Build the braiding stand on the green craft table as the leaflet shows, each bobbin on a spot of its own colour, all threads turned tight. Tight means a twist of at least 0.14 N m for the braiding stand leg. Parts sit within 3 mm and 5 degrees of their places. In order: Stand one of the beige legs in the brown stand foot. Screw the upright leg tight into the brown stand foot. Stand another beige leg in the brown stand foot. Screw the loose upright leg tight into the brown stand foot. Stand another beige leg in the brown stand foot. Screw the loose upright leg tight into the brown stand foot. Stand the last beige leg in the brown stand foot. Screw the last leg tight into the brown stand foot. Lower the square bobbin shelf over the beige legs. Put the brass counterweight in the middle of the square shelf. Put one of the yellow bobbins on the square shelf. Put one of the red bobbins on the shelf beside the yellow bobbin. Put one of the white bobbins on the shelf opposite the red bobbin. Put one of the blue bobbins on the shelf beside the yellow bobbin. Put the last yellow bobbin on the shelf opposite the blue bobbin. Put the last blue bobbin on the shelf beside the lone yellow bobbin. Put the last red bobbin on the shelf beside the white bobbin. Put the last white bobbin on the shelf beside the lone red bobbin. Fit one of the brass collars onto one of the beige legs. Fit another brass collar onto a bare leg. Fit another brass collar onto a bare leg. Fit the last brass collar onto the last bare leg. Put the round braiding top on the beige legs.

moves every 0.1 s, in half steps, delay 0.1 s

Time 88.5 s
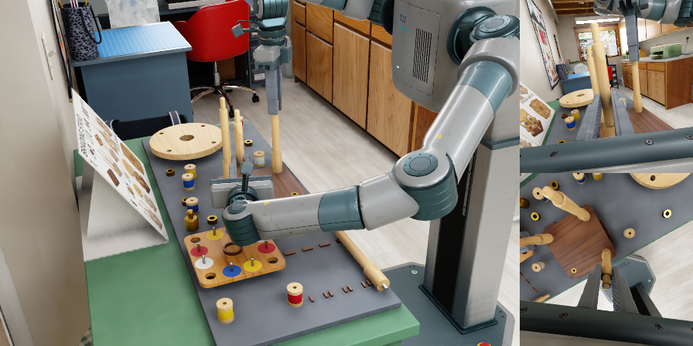C528 R503635579500600500535500594019e485560662 L482647540494500600600500506019e567624463

hold
R501498502500502500517
L500502503
L500506503
L500508503
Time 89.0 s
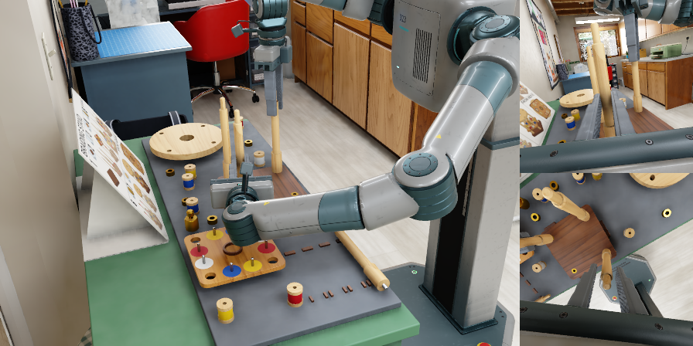C528 R503635579500600500536500593036e485560662 L481648540494500600600500506019e567624463

L501510502
L501510502
L502510503
L502510503
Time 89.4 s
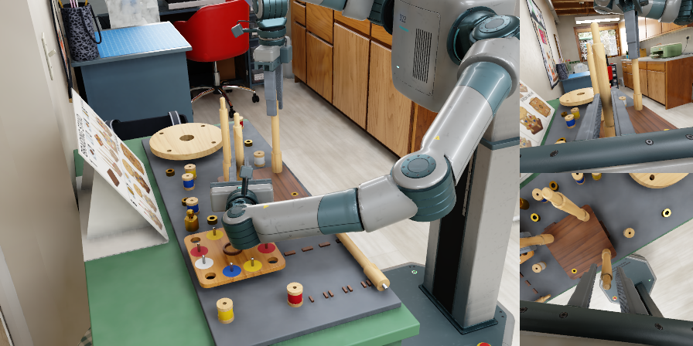C528 R503635579500600500536500593036e485560662 L481649540494500600600500506019e567625464

L502508503
L502506503
hold
L501498502
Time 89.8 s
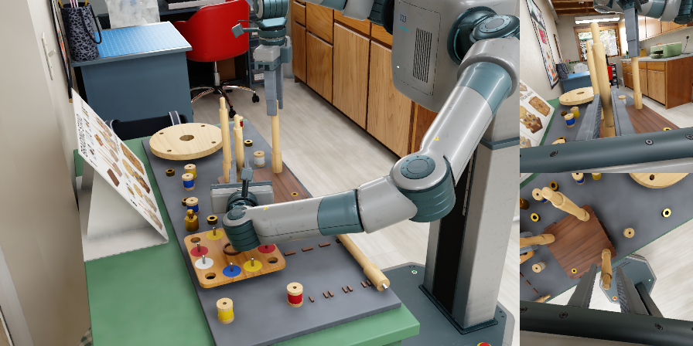C528 R503635579500600500536500593036e485560662 L481650540495500600600500505019e567626464

hold
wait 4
R501476502500478500500 L502498503
R501454502500452500500
R501430502500418500500
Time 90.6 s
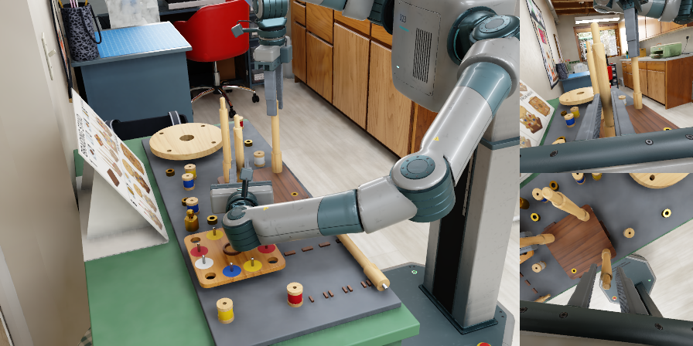C528 R503634579500600500534500594036e486560662 L481650540495500600600500505019e567626464

R501420502500390500503
R499416496500372500500
R493422485500364500500
R483442465500360500500
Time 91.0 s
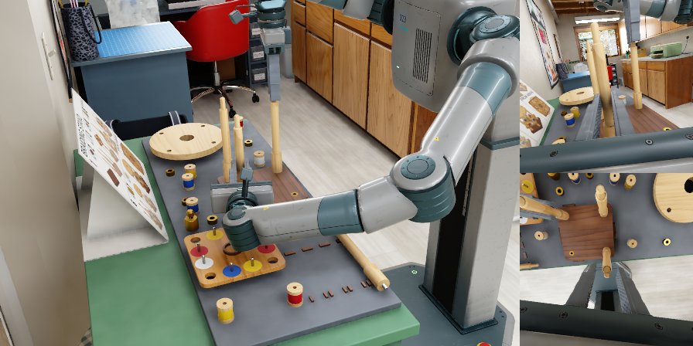C528 R503623579500600500483500599039e486557662 L481650540494500600600500506019e567626464

R472464445500358500500
R467482432500358500500e496528430
R462492426500358500500
R463496424500358500500
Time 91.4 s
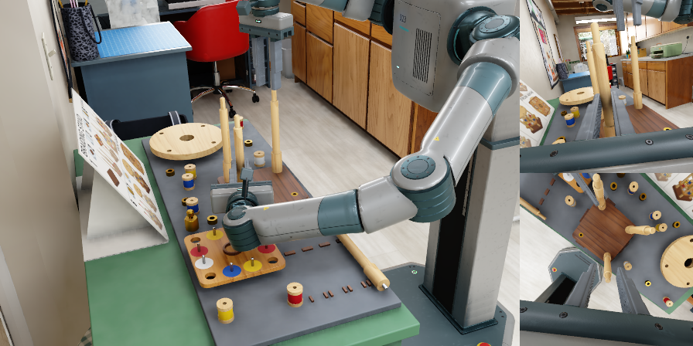C528 R499616571500600500420500559039e486560654 L481650540494500600600500506019e567626464

R462498423498358501500
R462498426498360501500
R462500426498362501500
R463498427498364501500
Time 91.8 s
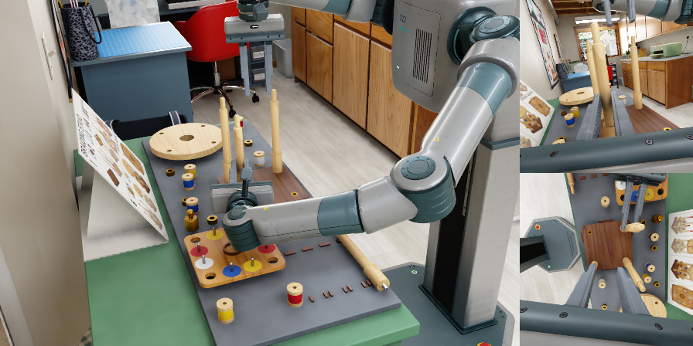C528 R494615560501600501400501496039e486564642 L481650540494500600600500506019e567626464

R463500427498364501500
R464500429498364501500
R466504430498364501497
R470516439498364501500e523494439
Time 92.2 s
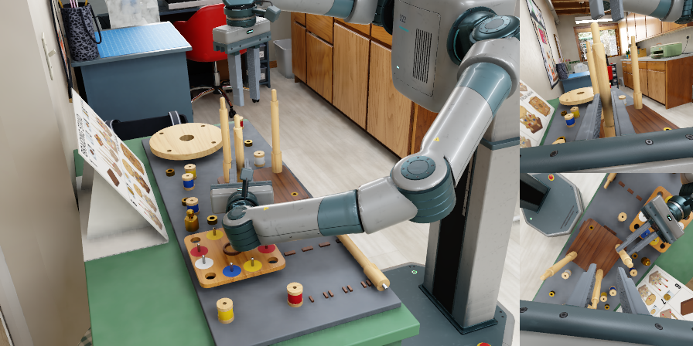C528 R487615547501600500436501423039e488567630 L481650540494500600600500506019e567626464

R477528455498362501500e517500454
R485540474500360503500e509510473
R493548488498358501500
R498554497498358501500
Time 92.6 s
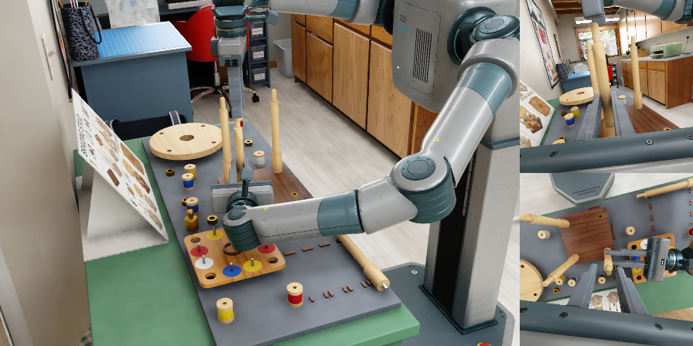C528 R482619538501600500505500400036e491568622 L481650540494500600600500506019e567626464

R500556503498358501500
R501554504498374501500
R502552503500394500500
R502540503500428500500
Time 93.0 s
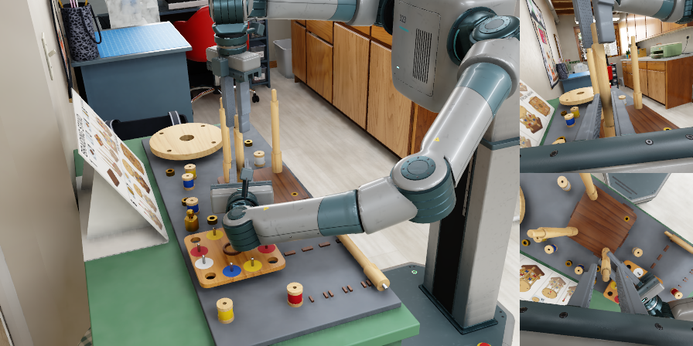C528 R482628538500600500572500431036e489574622 L481650540494500600600500506019e567626464

R502524503500458500500
hold
hold
hold
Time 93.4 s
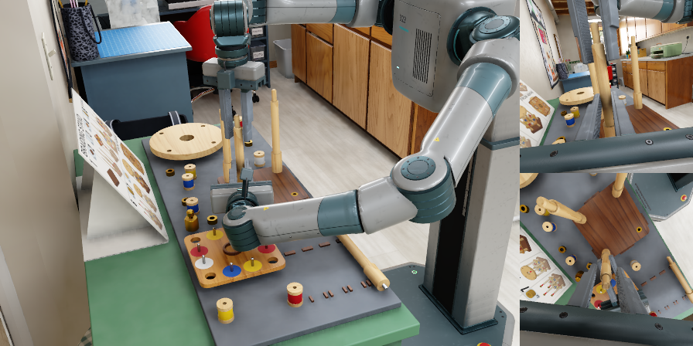C528 R482633538500600500590500457036e489577622 L481650540494500600600500506019e567626464

hold
R502498503500502500464
L502498503500500500521
hold
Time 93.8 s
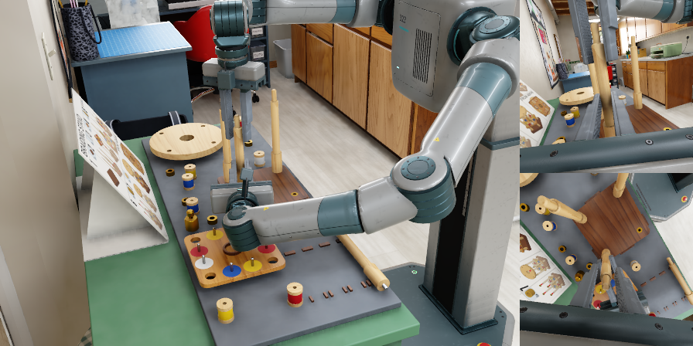C528 R482633538500600500590500457019e489577622 L481651540494500600600500506023e567626464

R504498502500510500500
R504498502500548500500
R504498502500594500500
R504498502500628500500
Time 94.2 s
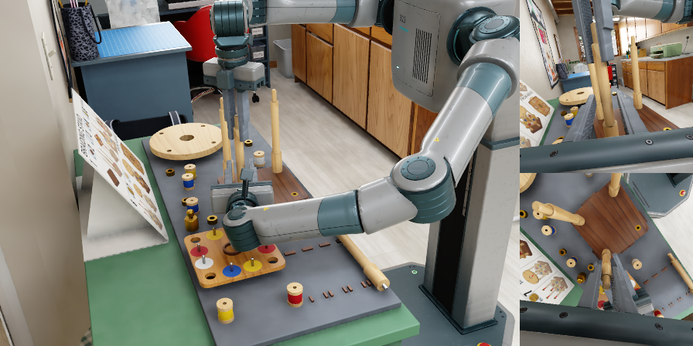C528 R482633538500600500584500446019e489577622 L481651540494500600600500506040e567626464

R504498502500644500500 L502498499
R502498503500650500500 L504496479
R502498503500652500500 L505494455
R502498503500654500500 L516492426497500500500
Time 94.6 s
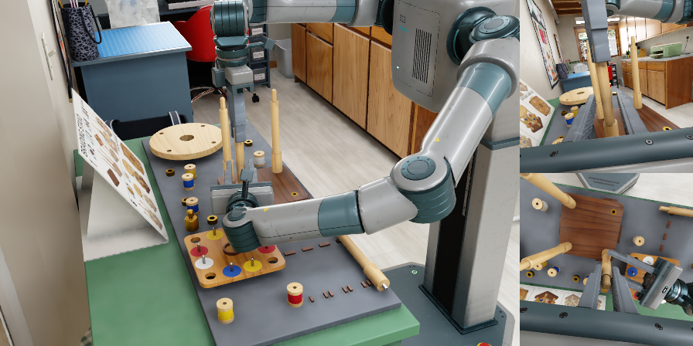C528 R482633538500600500523500403019e489576622 L481651538494500600600500506040e567626464

R502498503500654500500 L526494411492498499500
R502498503500654500500 L540498415479496496500
R502498503500654500500 L551506432467496493500e552444449
R502498503500654500500 L562510449458494492500e565428441
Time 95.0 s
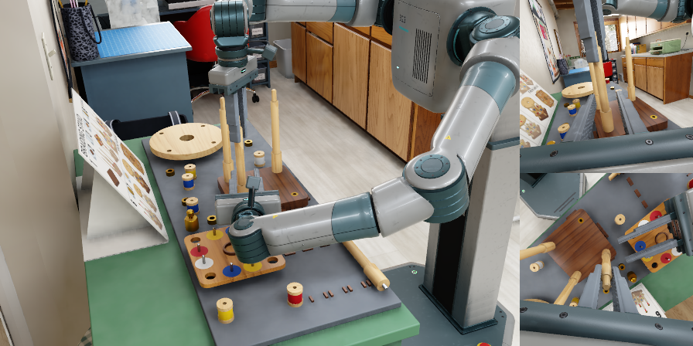C528 R482634538500600500443500418019e489575622 L485650525493506600600499507040e571623460

R502498503500654500500 L569514458453494491500
R502498503500654500500 L573514460451494490500
R502498503500654500500 L575516459451494490497
R504498505500654500500 L575516459451494490500
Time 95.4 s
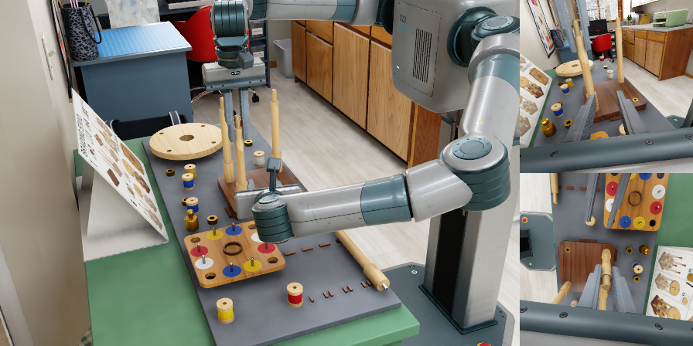C528 R482634537500600500401500487019e489574622 L496653518491531595599497511039e583611450

R504498505500654500500 L575516459451494490500
R504498505500654500500 L576514458450494491500
R504498505500654500500 L576514458450494491500
R504500505500654500500 L578512457451494490500
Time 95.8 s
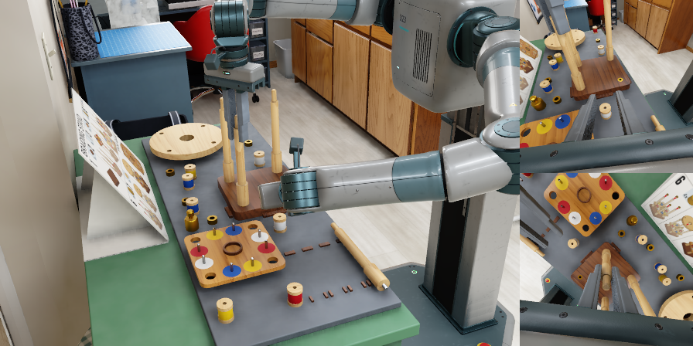C528 R482634537500600500424500565019e489572623 L507656511490555583599495516037e595601444

R504500505500654500500 L575512456451494490500
R504500502500654500500 L577512455451494490500
R504500502500654500500e504496492 L577510455451494490500e549454492
R504500502500654500500e506484495 L577510455451494490500
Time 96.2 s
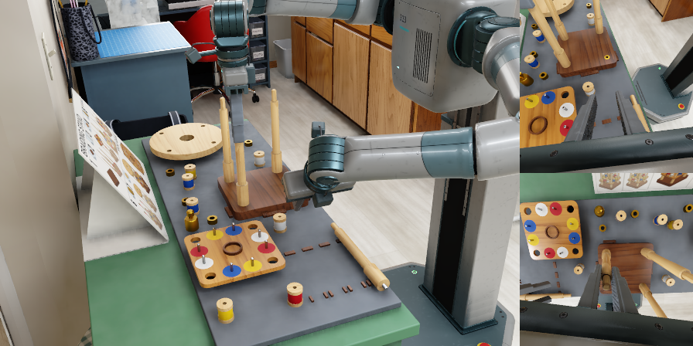C528 R482634538500600500497500600019e490570623 L519658503490575565598495521037e606593441

R504500502500654500500 L577510452451494490500
R504500502500654500500 L577510452451494490500
R504500502500646500512 L574510452451494490497
R504500502500608500500 L568514457451494490500
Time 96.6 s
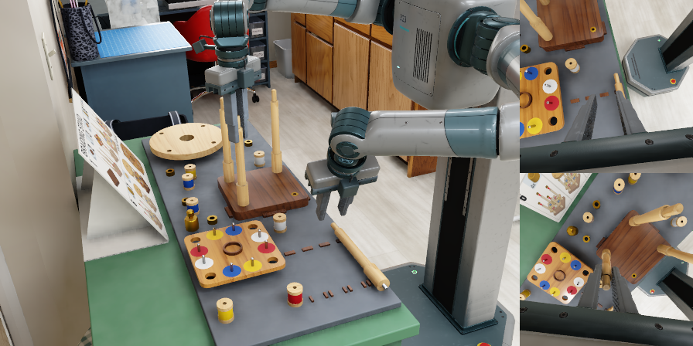C528 R482634538500600500572500569021e490567623 L531660496493590543597496525037e615587439

R502498503498556501500 L560520460451494490500
R501498504500482500500 L550530466451494490500
R499498506500420500500 L541540471454494490500
R501498504500378500500 L527542479460496491500
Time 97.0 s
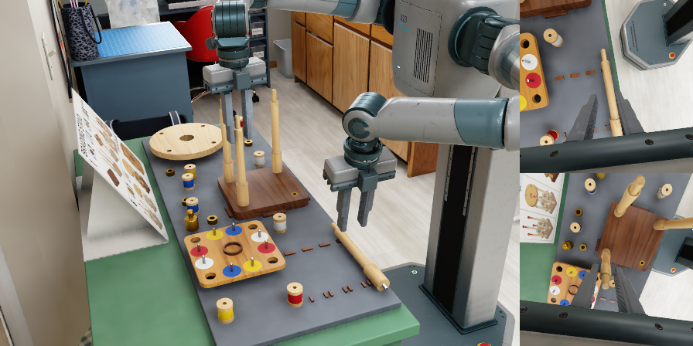C528 R482634538500600500587500549031e491566623 L540664489497598518596498529034e618585439

R501498502500358500500 L516538485469496494500
R501498502500350500500 L508526494479498496500
R502498503500346500500
R502496503500346500500
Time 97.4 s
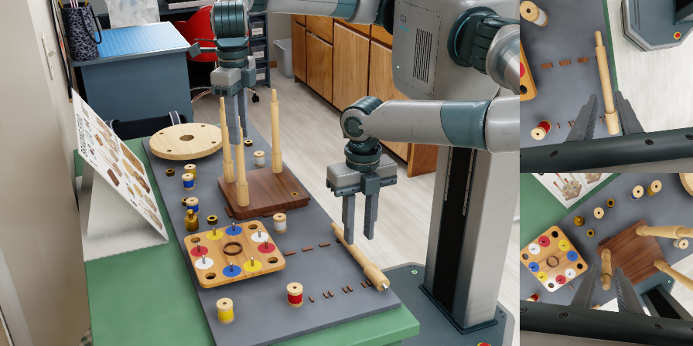C528 R482634538500600500530500595031e490568623 L543670486500600501595500531034e613585440

R502498503500346500500
R501498504500346500500
R501498502500346500500
R500498503500346500500
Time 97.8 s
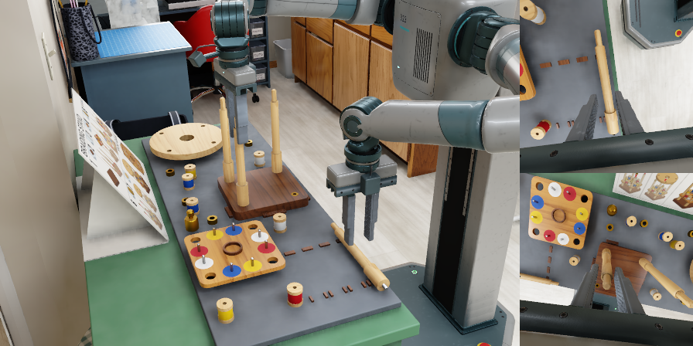C528 R482634538500600500449500586031e490571622 L543670486500600500595500531034e612585440

R502498503500346500500
R502498503500346500500
R502498503500346500500
R502498503500346500500
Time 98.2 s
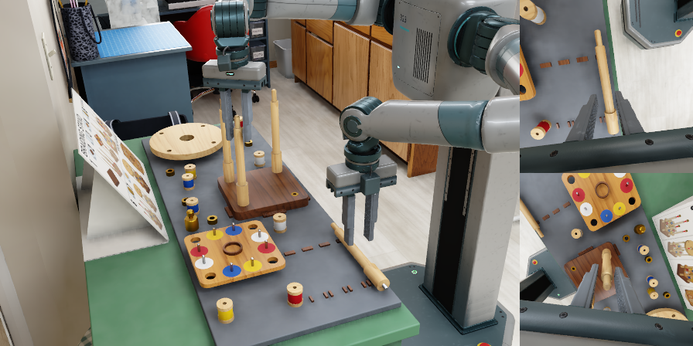C528 R482634538500600500402500520031e489573622 L543670486500600500595500531034e612585440

R502498503500346500500
R502498503500346500500
R501498504500346500500
R500498503500346500500
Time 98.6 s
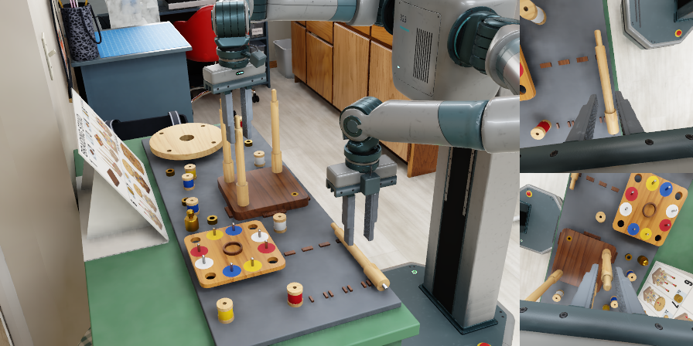C528 R482634538500600500419500441031e489575622 L543670486500600500595500531034e612585440

R500498503500346500500
R501498502500348500500
R502498503500348500500
R502498503501346502500
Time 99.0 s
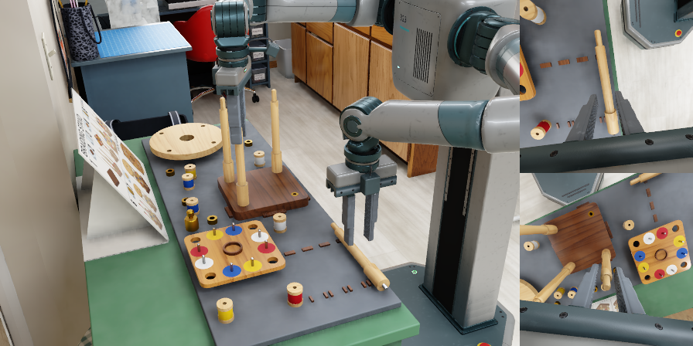C528 R482634538500600500490500401031e489576622 L543670486500600500595500531034e612585440

R502498503501346502500
R502498503501346502500
R502498503502354499500
R502498503502392499500
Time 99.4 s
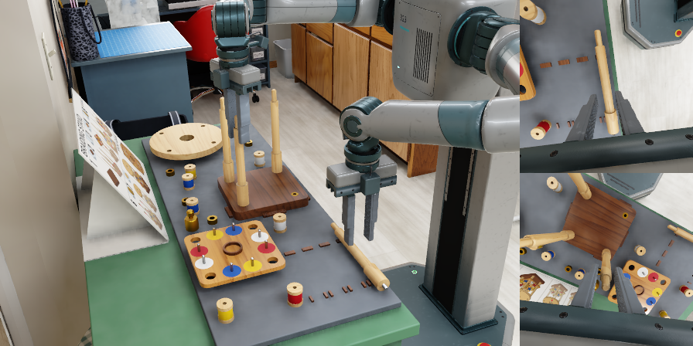C528 R482634538499600500567500426031e489577622 L543670486500600500595500531034e612585440

hold
hold
hold
hold
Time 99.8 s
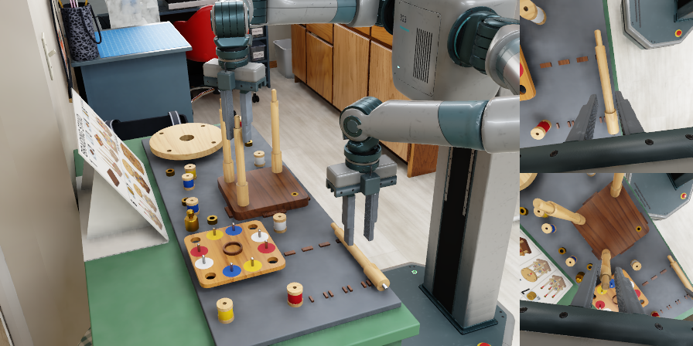C528 R482634538500600500589500454031e489578622 L543670486500600500595500531034e612585440

hold
R500498503498500501469 L502516503e491502502
R500498503498508501500 L502536503e488506501
R500498503498548501500 L504548502
R501498504497592500500 L502550503500498500500
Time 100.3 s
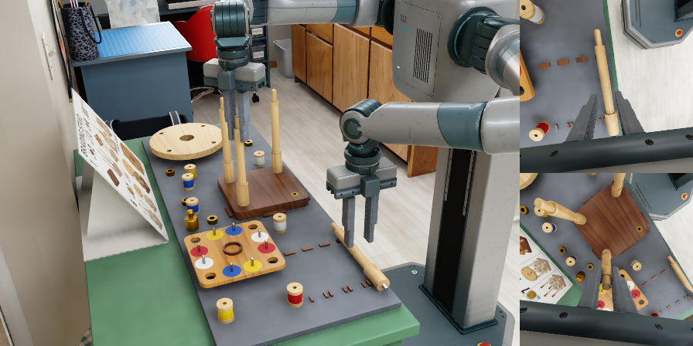C528 R482634538500600500589500455019e489578622 L543671486500600500595500531034e611585440

R501498504498628501500 L504546502
R501498504498644501500 L502542503
R501498504500650500500 L501528502
R501498504498652501500 L501516504500500500466
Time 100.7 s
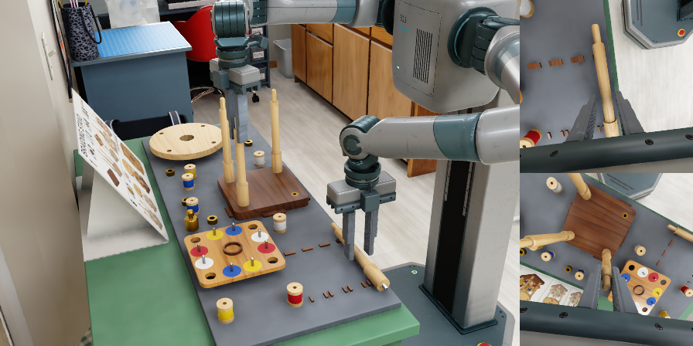C528 R482634538500600500550500413019e489577622 L543680486500600500595500532034e610588440

R501498504498654501500
R501498504498654501500
R501498504497654500500
R501498504498654501500
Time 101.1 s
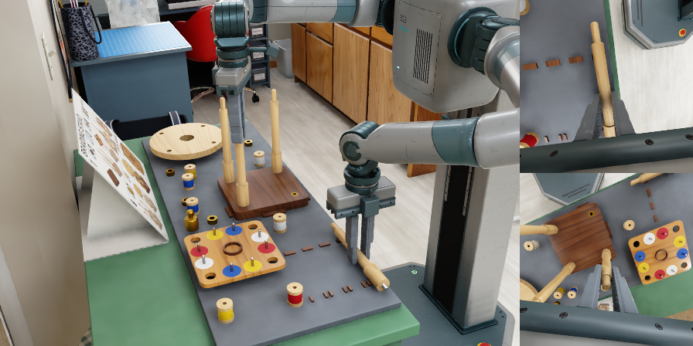C528 R482634537500600500470500405019e489576622 L543682486500600500595500532019e609589440

R501498504498654501500
R501498504500654500500
R502498503497654500500
R502498503498654501500
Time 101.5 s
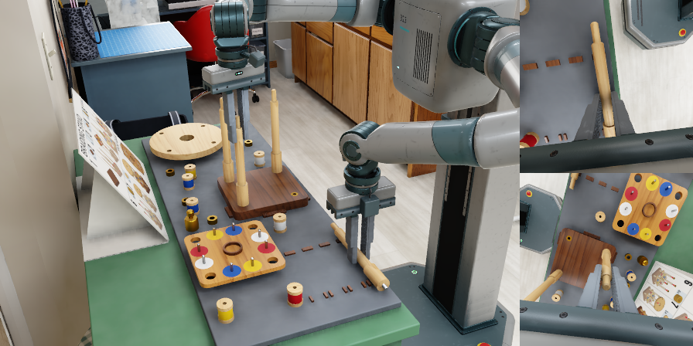C528 R482634538500600500409500458019e489575622 L543682486500600500595500532019e609589440

R504498505498654501500
R504498505498654501500
R504498505498654501500
R502498503498654501500
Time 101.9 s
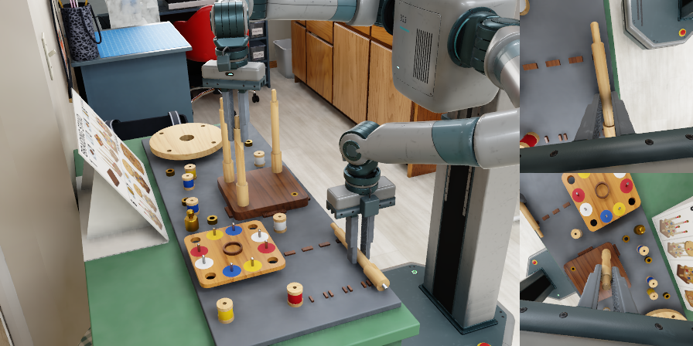C528 R482634538500600500408500540019e489574623 L543682486500600500595500532019e609589440

R501498504497654500500e502486496
R501500504498654501500
R501498504498654501500
R502498506500654500500
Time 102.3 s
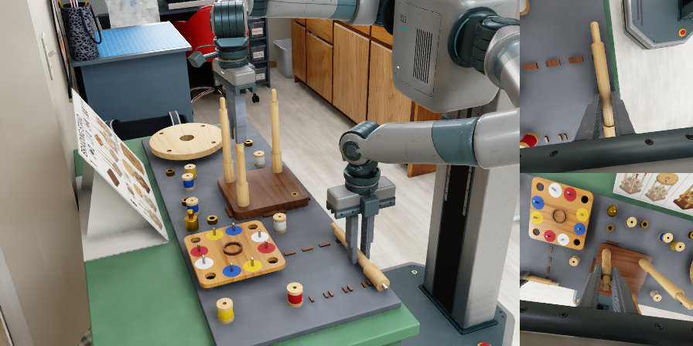C528 R482634537500600500468500595019e489572623 L543682486500600500595500532019e609589440

R504498505500654500500
R502498503500654500500
R502498503500654500500
R502498503498646501500
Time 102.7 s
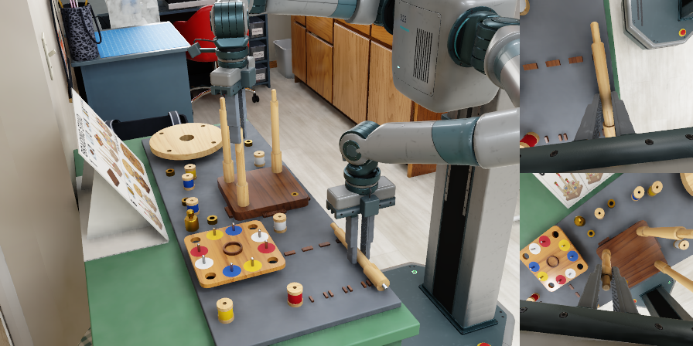C528 R482634538500600500549500587019e490569623 L543682486500600500595500532019e609589440

R502498503498608501500
hold
hold
R502498503500510500500
